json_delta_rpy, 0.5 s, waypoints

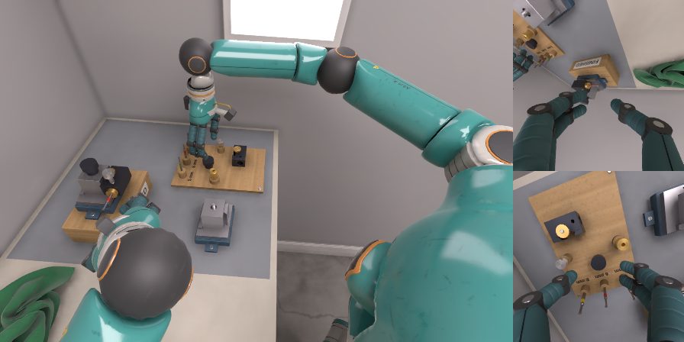R 621 -145 96, 0 0 -100, -26 96 0, 61, tips 0 -39 145, 12 38 147, -12 38 147. L 517 172 202, 73 -19 -65, 3 97 -25, 34, tips 0 26 146, 12 -25 147, -12 -25 147. Base. Camera 224 253 587, 35 -59 -73, -83 -56 4

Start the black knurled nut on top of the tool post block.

{"right": {"position": {"x": 4.0, "y": -0.8, "z": -23.5}, "rotation": {"roll": 0.5, "pitch": 0.0, "yaw": -0.1}, "grip": 0.40, "thumb": {"thumb_x": 0.0, "thumb_y": 5.0, "thumb_z": 0.0}, "index": {"index_x": 0.0, "index_y": -5.0, "index_z": 0.0}, "middle": {"middle_x": 0.0, "middle_y": -5.0, "middle_z": 0.0}}, "left": {"position": {"x": 0.0, "y": 0.3, "z": -0.2}, "thumb": {"thumb_x": 0.0, "thumb_y": 0.6, "thumb_z": -0.6}, "index": {"index_x": 0.0, "index_y": -0.4, "index_z": 0.1}, "middle": {"middle_x": 0.0, "middle_y": -0.4, "middle_z": 0.1}}}
